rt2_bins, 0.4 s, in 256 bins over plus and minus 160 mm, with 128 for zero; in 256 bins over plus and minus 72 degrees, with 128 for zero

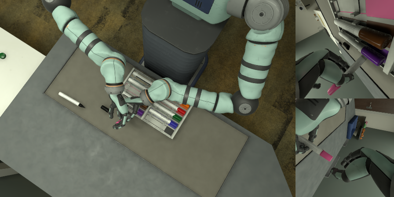R 546 3 993, 79 -12 -60, 17 99 3, 23, tips 30 25 103, 18 60 105, 4 61 106. L 508 20 887, 91 12 -41, -9 99 10, 11, tips 14 -26 105, 17 -49 106, 4 -50 106. Base. Camera 556 161 1893, -16 -10 -98, -54 84 0

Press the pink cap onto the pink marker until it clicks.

0 130 60 122 157 154 83 161 122 126 129 128 128 128 128 128 128 108 123 149 108 173 137 255 128 128 128 128 128 128 128 128 128 128 128 128
